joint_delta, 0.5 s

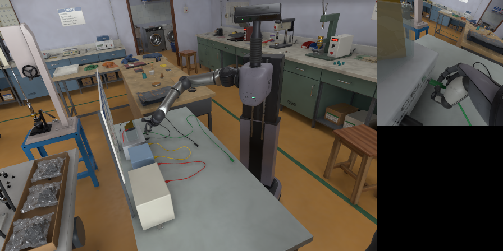R joints 65 77 92 78 45 76 -24, 438 -583 855, 42 -27 -87, -63 -77 -6, 2, tips 14 28 90, 17 47 92, 6 38 53, -8 36 47. Torso joints 791. Base. Camera 1311 405 1606, -71 -51 -49, -54 84 -10

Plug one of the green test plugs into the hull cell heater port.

R504477501463503493486498t505523485i504479483m500499501r500500500 B500500500
